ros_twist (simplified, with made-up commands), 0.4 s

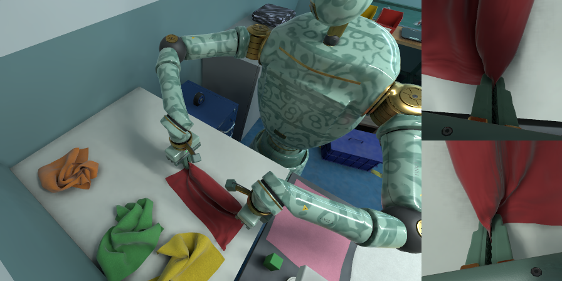R 559 -149 804, -1 10 -99, 100 6 0, 3. L 543 108 805, 1 -11 -99, -100 -5 0, 3. Base. Camera 761 140 1405, -45 -41 -79, -71 71 4

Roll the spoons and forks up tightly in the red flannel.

right_twist: {linear: {x: -0.022, y: -0.001, z: 0.042}, angular: {x: 0.00, y: 0.00, z: 0.00}}
right_gripper: {position: 0.001}
left_twist: {linear: {x: -0.022, y: -0.003, z: 0.042}, angular: {x: 0.00, y: 0.00, z: 0.00}}
left_gripper: {position: 0.002}
cmd_vel: {linear: {x: 0.000, y: 0.000}, angular: {z: 0.000}}
